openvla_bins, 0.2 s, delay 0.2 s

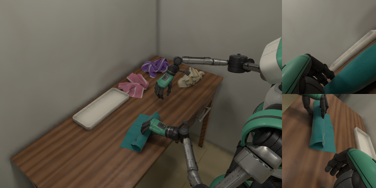R 144 9 1338, 4 78 63, -79 41 -46, 32, tips 15 23 124, 21 70 125, 4 71 125, -12 71 122, -27 72 109. L 27 188 1171, -61 41 67, 62 78 9, 27, tips 18 -14 126, 25 -58 127, 3 -55 128, -13 -53 123, -28 -49 110. Base. Camera 1708, -4 -78 -62

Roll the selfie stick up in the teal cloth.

128 128 128 128 128 128 86 128 128 128 128 128 128 128 128 128 128 128 128 128 128 128 128 129 128 130 127 129 33 128 128 128 128 128 128 128 128 128 128 128 128 128 128 128 128 128 128
